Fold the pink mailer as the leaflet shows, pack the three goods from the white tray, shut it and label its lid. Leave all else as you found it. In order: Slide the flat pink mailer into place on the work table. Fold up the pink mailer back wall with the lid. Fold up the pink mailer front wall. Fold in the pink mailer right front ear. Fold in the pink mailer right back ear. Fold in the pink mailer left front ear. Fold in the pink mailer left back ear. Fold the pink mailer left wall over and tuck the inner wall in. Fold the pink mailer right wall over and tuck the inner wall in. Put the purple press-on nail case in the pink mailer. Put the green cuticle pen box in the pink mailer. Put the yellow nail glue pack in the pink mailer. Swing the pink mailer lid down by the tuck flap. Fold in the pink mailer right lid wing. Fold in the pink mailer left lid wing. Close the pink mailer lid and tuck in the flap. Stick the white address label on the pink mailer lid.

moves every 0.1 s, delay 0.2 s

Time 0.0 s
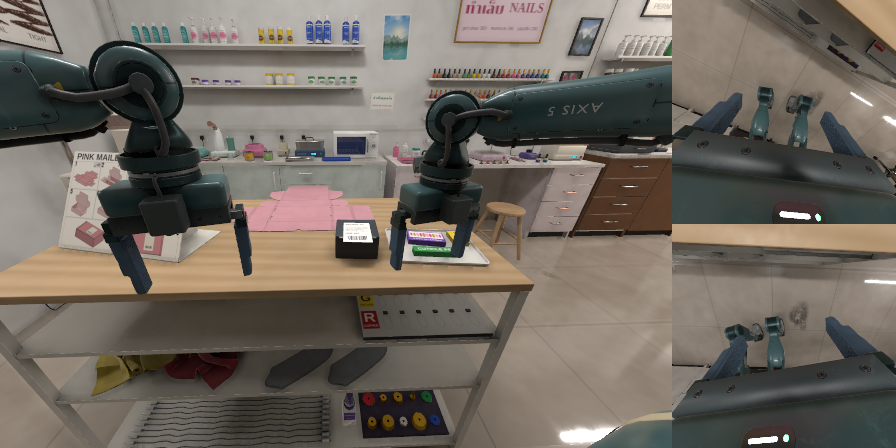C526 R541562335500600499595500530110e601503290 L457556313500600499595500530110e401511265 E483525

hold
E490501
E466504
E433508
E401512
E380515
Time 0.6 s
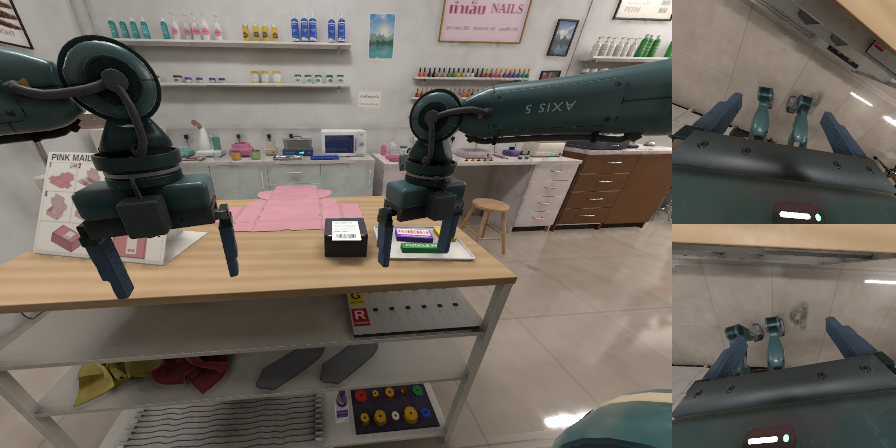C526 R532562338500600499593500538110e596502298 L451555309500600499593500537110e399511257 E478526

E373516
E383515
E409512
E444507
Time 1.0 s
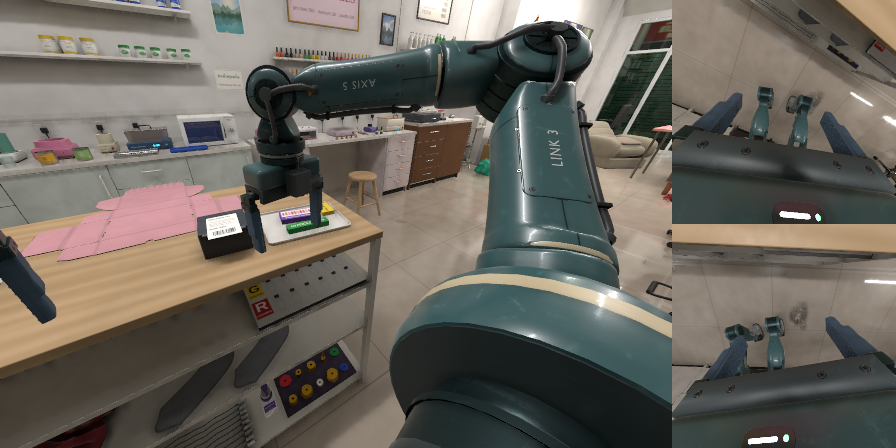C530 R475561338500600499563500578110e550501335 L418554274500600499563500578110e398510203 E449530

hold
hold
hold
hold
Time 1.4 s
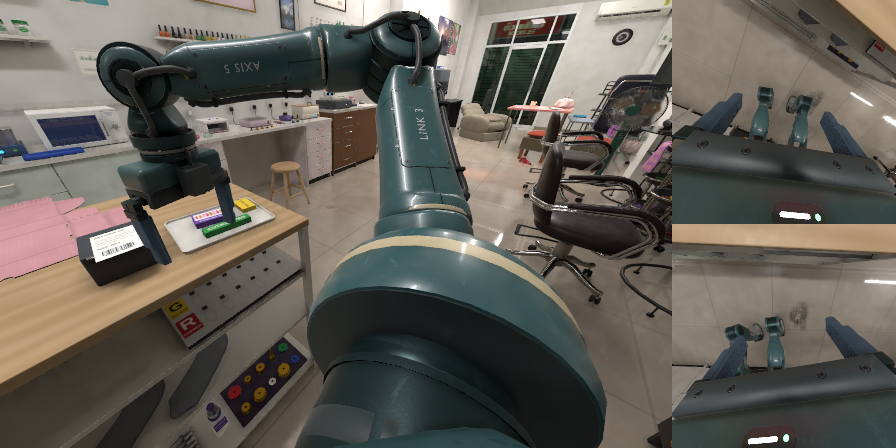C532 R449560328501600499541500591110e522500343 L409553251501600499542500591110e407509178 E435531

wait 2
E501500
E515502
E542506
E575511
E606516
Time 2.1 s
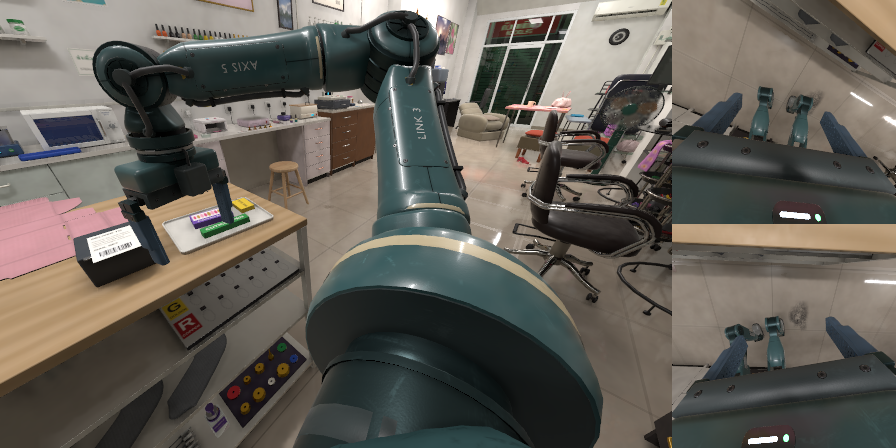C532 R449560329501600499542500591110e523500343 L409553252501600499542500591110e407509179 E435532

E630520
E642521
E643521
E631520
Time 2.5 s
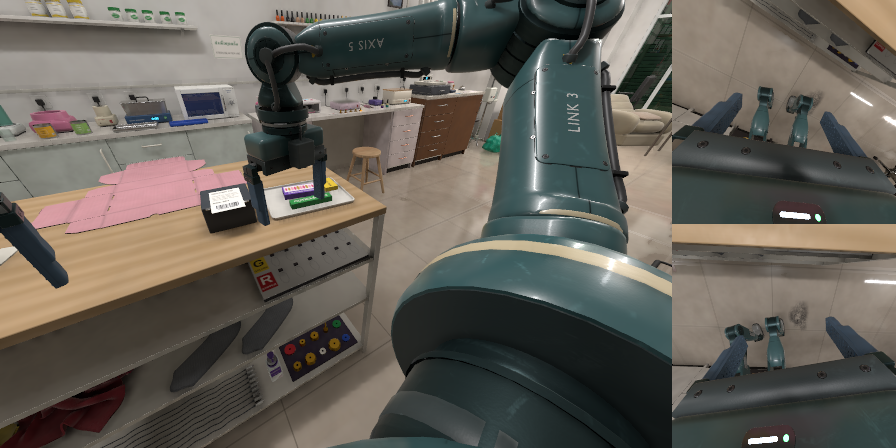C535 R493559341500600499574500567110e566499326 L426552287500600499574500567110e395507220 E458535

E608516
E576511
hold
hold
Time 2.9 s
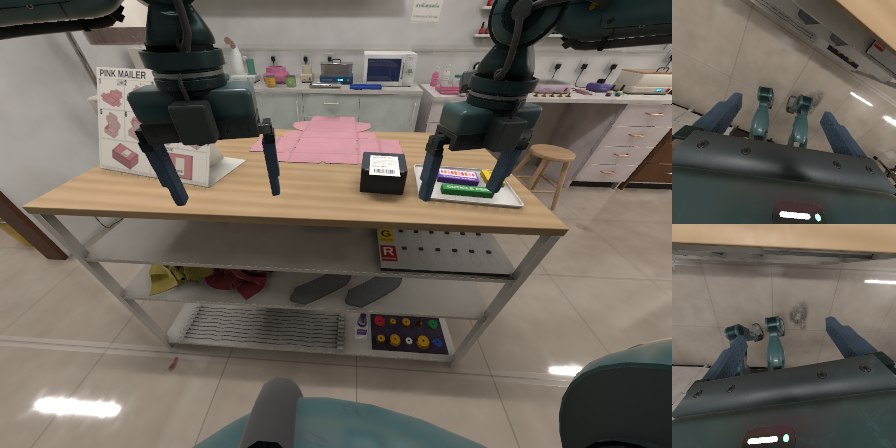C540 R557557328500600499599500515110e610497275 L471550320500600499599500515110e408506281 E492540

hold
hold
hold
hold
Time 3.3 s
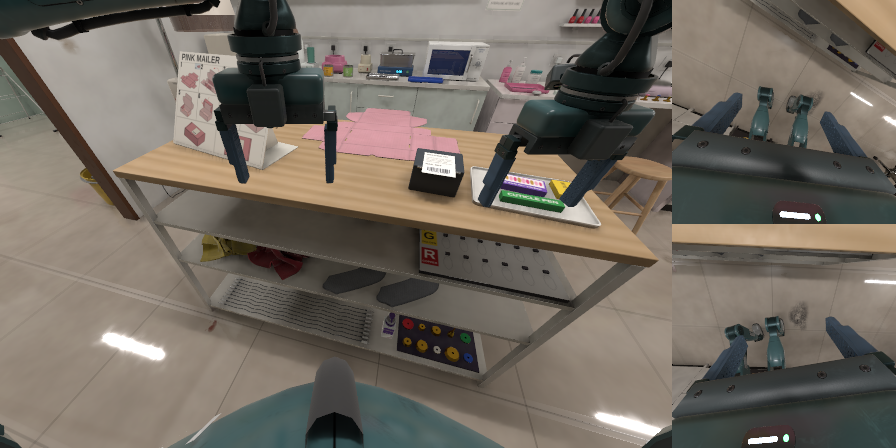C542 R571556319500600499600500500110e615496259 L485550323500600499600500500110e417505294 E500541

hold
R500499500 L500499500
R500494500e500494500 L500494500e500494500
R500486500e500486500 L500486500e500486500
R500479500e500480500 L500479500e500480500
R500475500e499478499 L500475500e501478500
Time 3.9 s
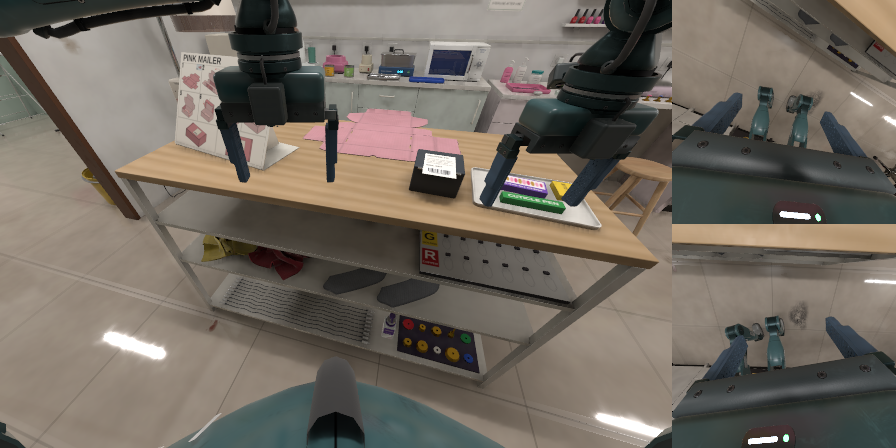C542 R571556319500600499600500500110e615497259 L485549323500600499600500500110e417506294 E500541

R500476500e499479499 L500476500e501479499
R500479500e500480500 L500479500e500480500
R500481500e500480500 L500481500e500480500
R500481500e500480500 L500480500e500480500
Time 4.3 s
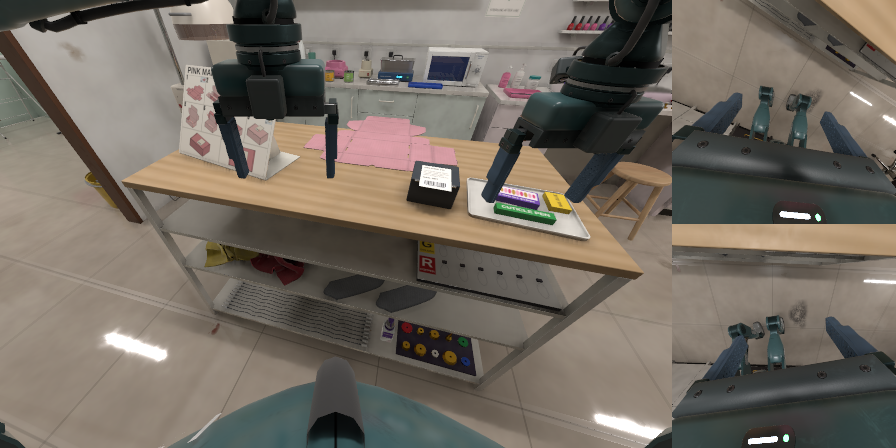C542 R571554319500600499600500500110e615497259 L485548323500600499600500500110e417506294 E500541

R500480500e500480500 L500480500e500480500
R500480500e500480500 L500481500e500480500
R500484500e501481501 L500484500e499481501
R500491500e501486501 L500490500e499486501
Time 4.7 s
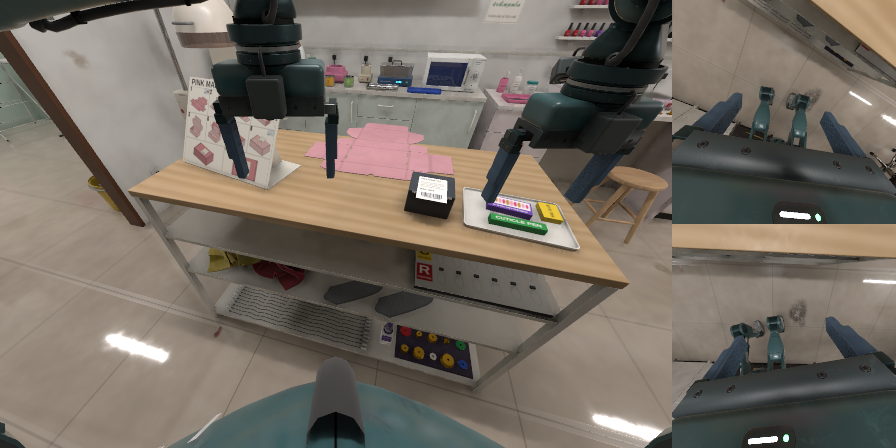C542 R571554319500600499600500500110e615497259 L485548323500600499600500500110e417506294 E500541

hold
hold
hold
hold
